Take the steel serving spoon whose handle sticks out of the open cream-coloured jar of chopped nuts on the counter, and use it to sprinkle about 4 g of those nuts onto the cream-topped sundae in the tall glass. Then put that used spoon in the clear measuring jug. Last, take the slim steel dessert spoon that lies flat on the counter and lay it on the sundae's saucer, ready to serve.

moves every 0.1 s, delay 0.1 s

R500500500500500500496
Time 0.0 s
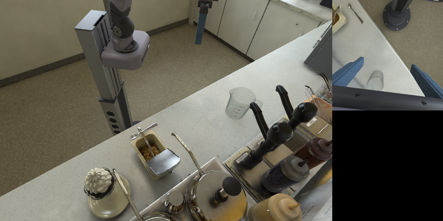C553 R537598423500600500517500599128e468540454

R496504496501501500500
R490510489502503501488
R481518479503505501500
R473526471504507501492
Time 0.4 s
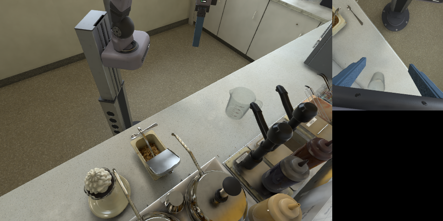C553 R534601420499600502520498598116e467540454

R468531466504509500500
R466532465503510500492
R465532465501511499500
R465532465500511497491
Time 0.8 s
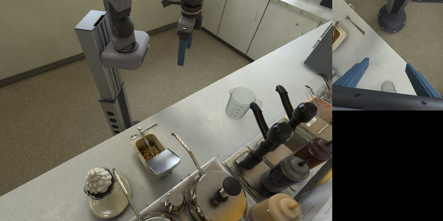C553 R520615405499600508533493594100e464540451

R465533464499512496500
R464533463497512495493
R464532464495512495500
R463532464494513495492
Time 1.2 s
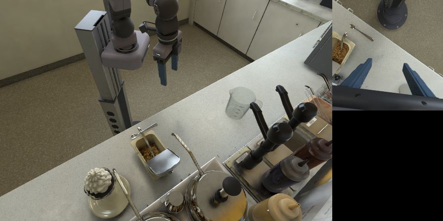C553 R505629388508599506548491587084e460540448

R463532464493514495500
R462532463491514494492
R462532463490515494500
R462532465489515495492
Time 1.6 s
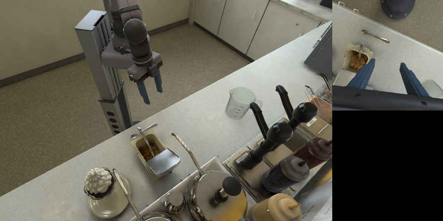C553 R489643372518598493565494576068e457540444

R466533467489515497500
R471533470490514497496
R479530477493510498500
R488524485495506500500
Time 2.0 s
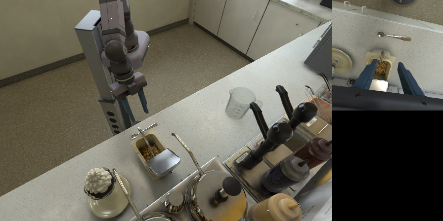C553 R475658359521595476579498561056e454542437

R496515493497503500500
R500507498
R500501499
hold
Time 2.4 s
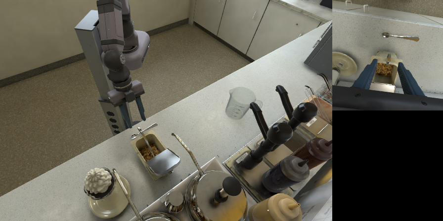C553 R473663356520594472582500558056e454544432

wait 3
R501500500
hold
R501500500
hold
hold
R502511498500500500491
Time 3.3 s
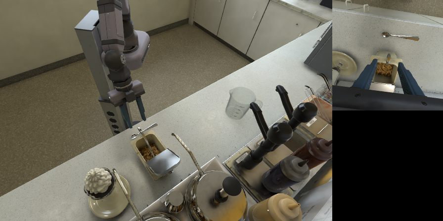C553 R474663356520594472581500558056e454544432

R504522496500500500483
R504527494
R504526494500500500495
R504522495
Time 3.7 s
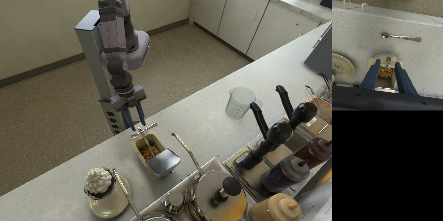C553 R475671354520594472581500558039e455547426

R503517496
R502510498
hold
hold
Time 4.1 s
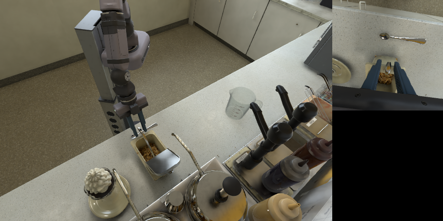C553 R476679353520594472581500558034e456551420

R499499500500500500466
hold
hold
hold
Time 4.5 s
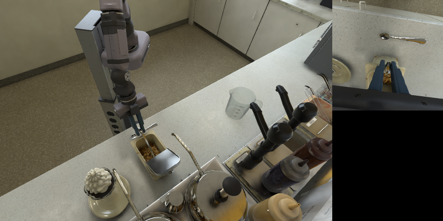C553 R476679353520594472581500558013e456551420

hold
hold
hold
hold
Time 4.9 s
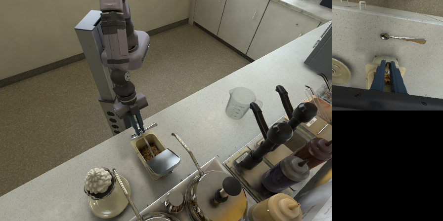C553 R476679353520594472581500558012e456551420

R502498499501500500500
R503497499502500501500
R503495498504500502500
R503492496506500504500
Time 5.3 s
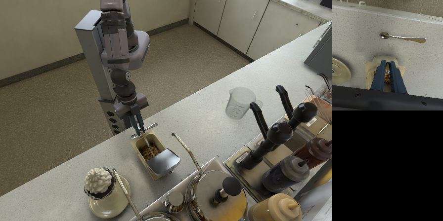C553 R477678352519595474581499558012e456551420

R504488494509500506500
R504485492511500508500
R506484489511500508500
R507486488510500507500
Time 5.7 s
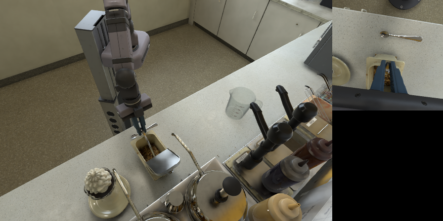C553 R479673350511598486581500558012e460553417

R507489489508500505500
R506493490506500504500
R507497490
R506500491499500500500
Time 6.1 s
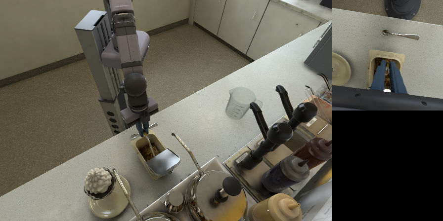C553 R482668345501600499581500558012e464559411

R503503495497500498500
R500505500495500496500
R498508504492500494500
R497509506491500494500
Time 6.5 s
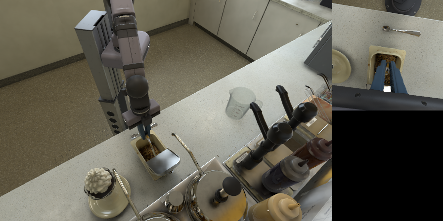C553 R483669343504600495581500558012e464559411

R496509507490500493500
R496509507490500493500
R495507507490500494500
R496504507492500495500
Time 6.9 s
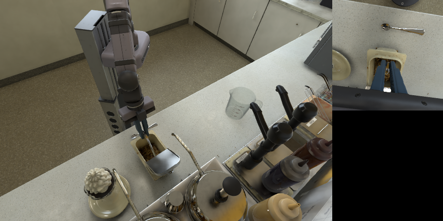C553 R481673346514597481581500558012e460553417

R496502506493500495500
R496500505495500496500
R496499505496500497500
R498499505496500497500
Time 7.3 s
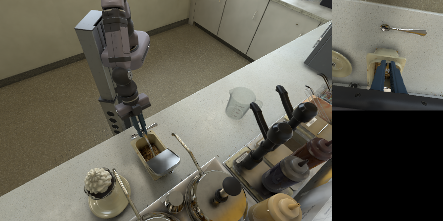C553 R479674349521593471582500558012e457550420

R498499505496500498500
R497499504497500498500
R497499504497500498500
R498499503497500498500
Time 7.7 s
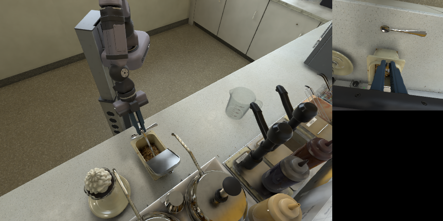C553 R478674351524591466582500558012e455549423

R498499503497500498500
R498499504497500498500
R496495505497500498500
R494490508496500498500
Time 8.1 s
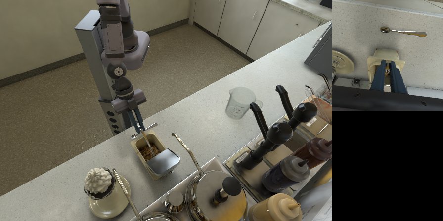C553 R477673352527589462582500557012e454548424

R492483512496499498500
R491477515496499498500
R492474512497500498500
R495474508
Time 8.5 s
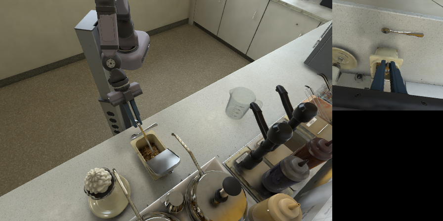C553 R473666357530585457582500558012e451544433

R498477504
R499478501
R496478498500502500500
R493477496500504500500
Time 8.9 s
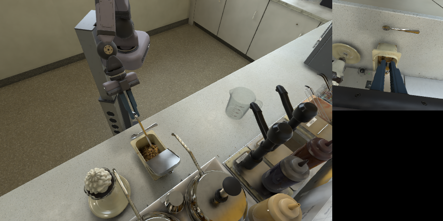C553 R472656359531584456582500558012e451540444

R490476493500506500500
R487475490500507500500
R485475488500509500500
R484476488500511500500
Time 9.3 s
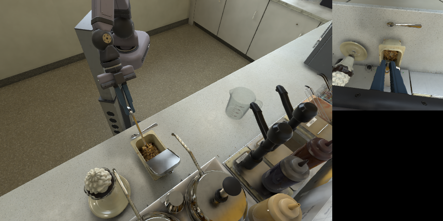C553 R468645356527584454586500551012e450539450

R483475488500512500500
R483475489500512500500
R483475489500512500500
R482476489500513500500
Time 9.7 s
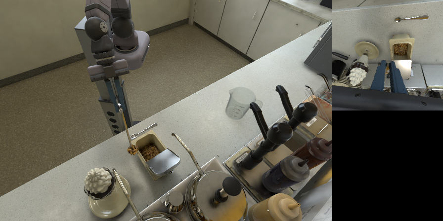C553 R461634350519584450593500536012e450538454

R482477489500514500500
R483477489500515499500
R483478488500515500500
R483481487500515500500
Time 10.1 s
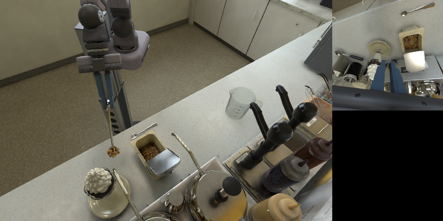C553 R453624345509585447599500516012e451538455

R485485484500515500500
R486489482499514500500
R490494478499513500500
R494499476500511500500
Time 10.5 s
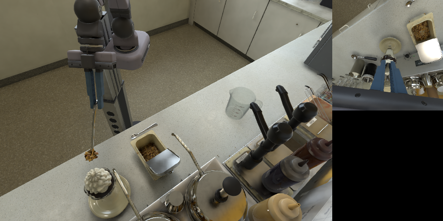C553 R446617338496585447600500494012e451538451

R498502477500507500500
R500504482499504500500
R500502491499502500500
hold
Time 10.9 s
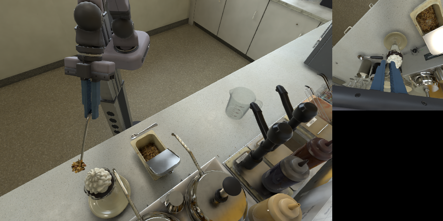C553 R445618329490585448598500482012e451541442

hold
R500500500
hold
hold
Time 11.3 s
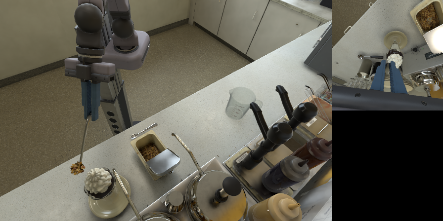C553 R445618328490584447598500481012e451541441

hold
R499500500
hold
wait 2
R502501500501499505500
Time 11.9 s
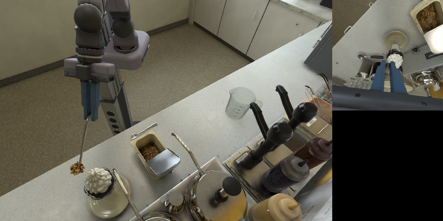C553 R445618328490585448598500481012e451541441

R503501499502497511500
R505502498504495518500
R507502497505493523500
R508501495505492525500
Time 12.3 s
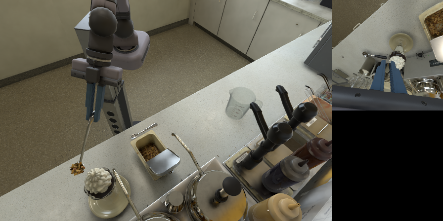C553 R447618328476583450597521487012e453541439

R509501495505491526500
R509502496505491526500
R509502497505491526500
R508503497505492525500
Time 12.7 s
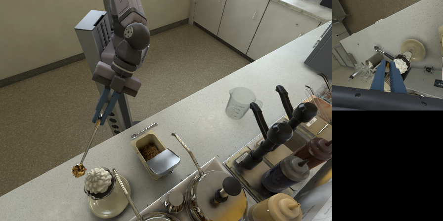C553 R451619326452572450582557502012e460545432

R507503498505492524500
R507503498505493523500
R506502499505493523500
R506502500505493522500
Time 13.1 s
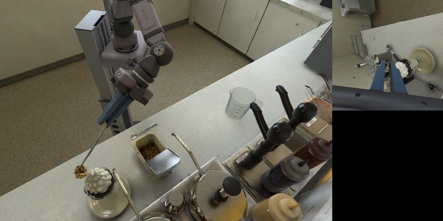C553 R454621325434554447555582515012e468549426

R506502500505493521500
R505502500505494521500
R505503500505494520500
R505503500505494519500
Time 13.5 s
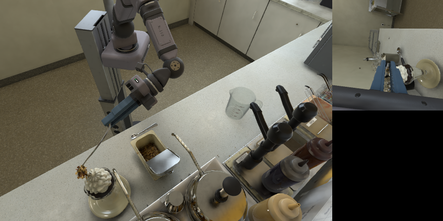C553 R457622325425534443525594524012e475554421

R504502501504494519500
R503502501504495518500
R504503501504495517500
R504503501504495517500
